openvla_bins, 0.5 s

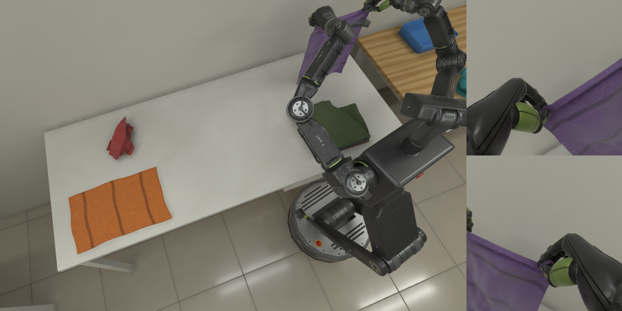R 558 -609 1187, -56 19 81, -41 -91 -7, 0, tips 12 51 119, 21 55 125, 2 59 127, -13 49 122, -27 51 109. L 358 -534 1158, -2 -5 100, 26 97 5, 0, tips 16 -47 121, 16 -62 125, 4 -56 125, -13 -53 121, -28 -55 110. Base. Camera 2066, -2 -43 -90

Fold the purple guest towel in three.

128 128 128 128 128 128 0 128 128 128 128 128 128 128 128 128 128 128 128 128 128 128 128 129 128 128 128 128 0 128 128 128 128 128 128 128 128 128 128 128 128 128 128 128 128 128 128
